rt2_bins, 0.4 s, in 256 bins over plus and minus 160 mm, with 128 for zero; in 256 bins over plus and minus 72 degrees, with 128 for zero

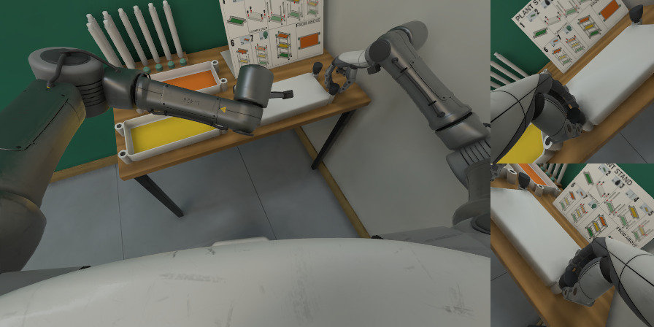R 678 -385 69, -1 -1 -100, 82 57 -1, 26, tips 15 29 134, 26 72 136, 7 71 135, -10 43 68. L 585 -70 70, 0 -1 -100, -100 -9 0, 26, tips 15 -29 134, 26 -72 135, 6 -71 134, -10 -43 68. Base. Head -6 61. Camera 120 -9 588, 47 -5 -88, -10 -100 0

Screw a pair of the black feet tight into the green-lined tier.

0 128 128 128 128 128 49 227 128 130 127 127 126 127 128 127 127 128 129 125 128 128 128 129 128 48 228 127 129 128 128 129 128 129 128 128 128 128 124 128 128 128 128 128
